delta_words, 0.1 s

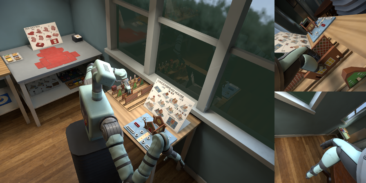R 261 1019 600, 0 100 0, 93 0 -35, 81, tips 13 -10 103, 18 89 104, 3 90 105. L -32 1228 1447, 0 100 0, -65 0 76, 3, tips 13 -34 105, 18 -50 106, 4 -49 107. Base. Camera 1297, 3 64 77, 100 -5 0

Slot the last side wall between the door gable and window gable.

R right 0 L up 1 near 1 close 3t498493497i500504500m500504499 B500500500
